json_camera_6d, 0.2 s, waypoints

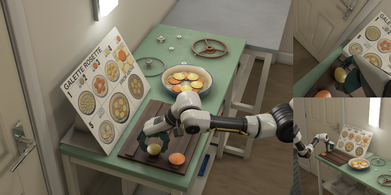R 26 173 1365, 1 78 62, -98 -11 15, 44, tips 15 18 124, 24 76 125, 6 76 125, -10 40 62, -21 40 56. Base. Camera 1033, 0 -78 -63
{"arm": {"position": [0.026, 0.173, 1.365], "rotation": [-0.181, 0.614, -0.768, -0.983, -0.108, 0.145], "gripper": 0.044, "thumb": [0.015, 0.018, 0.124], "index": [0.024, 0.076, 0.125], "middle": [0.006, 0.076, 0.125], "ring": [-0.010, 0.040, 0.062], "little": [-0.021, 0.040, 0.056]}, "base": [0.000, 0.000, 0.000]}

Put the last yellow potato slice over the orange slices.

{"arm": {"position": [0.026, 0.163, 1.356], "rotation": [-0.180, 0.614, -0.768, -0.984, -0.108, 0.145], "gripper": 0.029, "thumb": [0.016, 0.029, 0.122], "index": [0.024, 0.069, 0.124], "middle": [0.006, 0.070, 0.124], "ring": [-0.010, 0.040, 0.059], "little": [-0.021, 0.040, 0.055]}, "base": [0.000, 0.000, 0.001]}
